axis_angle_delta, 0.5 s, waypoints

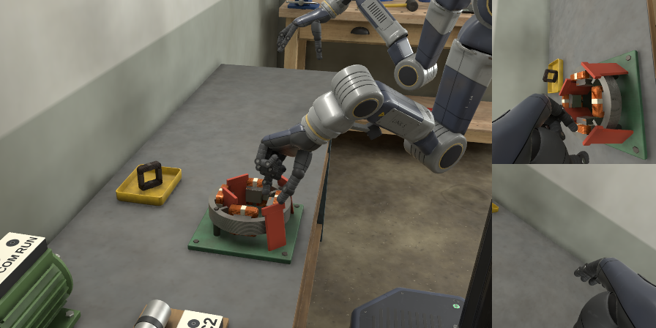R 487 -314 1002, 13 19 -97, 98 14 16, 96, tips 15 -12 123, 21 106 124, 4 106 125, -13 107 122, -28 104 102. L 434 385 926, 27 44 -86, -71 69 13, 18, tips 15 -24 124, 15 -70 126, 7 -43 74, -10 -40 66, -21 -39 60. Base. Camera 307 1178 1394, 20 -87 -46, -97 -23 1

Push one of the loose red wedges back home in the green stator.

right position: 0.0 0.0 0.0
left position: -0.4 0.1 -3.3; rotation: 0.52 0.74 -0.42 2.1; gripper: 0.8; thumb: 0.0 -0.7 0.0; index: 0.0 0.8 0.0; middle: 0.0 0.0 0.0; ring: -0.1 0.0 0.0; little: 0.0 0.0 0.0
base: 0.0 0.0 0.0
